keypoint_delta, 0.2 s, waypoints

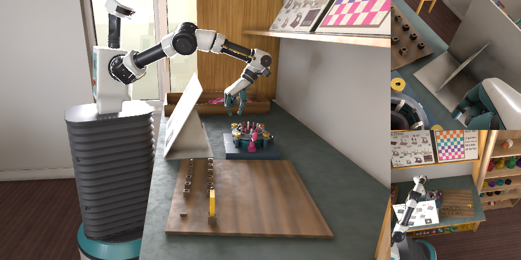R 158 334 1124, 0 100 0, -96 0 -26, 13, tips 15 27 124, 15 67 125, 6 44 74, -10 41 66, -22 39 60. Base. Camera 477, -1 34 94, 100 2 0

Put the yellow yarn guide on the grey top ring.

R500500501504499501495499499t500499500i500500500m500500500r500500500l500500500 B499492496
